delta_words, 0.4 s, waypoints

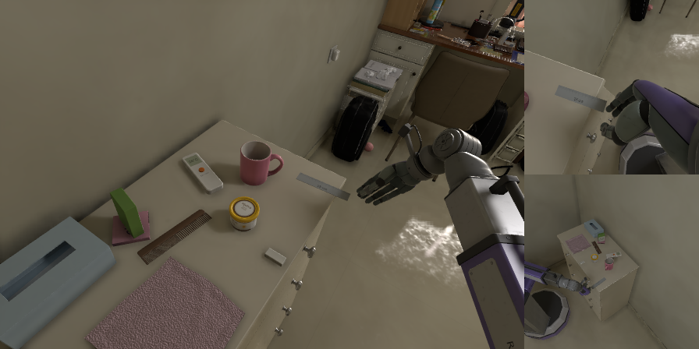R 306 552 516, -73 64 -22, 34 63 70, 22, tips 15 29 122, 21 66 123, 4 66 122, -13 66 119, -28 68 108. Camera 602, 6 70 71, 100 -9 0

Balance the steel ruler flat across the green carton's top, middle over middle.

R right 8 down 11 near 2 tipnear 10 cw 21 tipleft 14 open 1t500499500i500500500m500500500r500500500l500500500
